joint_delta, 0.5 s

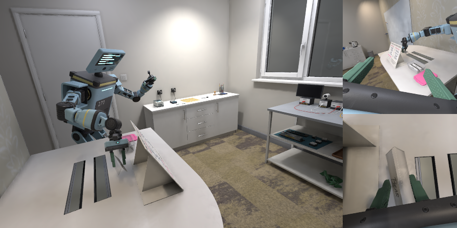R joints 99 66 -88 66 -118 66 54, 554 -660 109, 20 -41 -89, -73 -67 15, 42. L joints 56 48 4 104 -50 80 -67, 459 275 423, 13 -99 -7, -92 -9 -39, 110. Torso joints 427. Base. Camera 990 -1346 580, -19 94 -29, 98 18 -8

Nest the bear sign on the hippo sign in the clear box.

R479626503850435615734498 B500500500
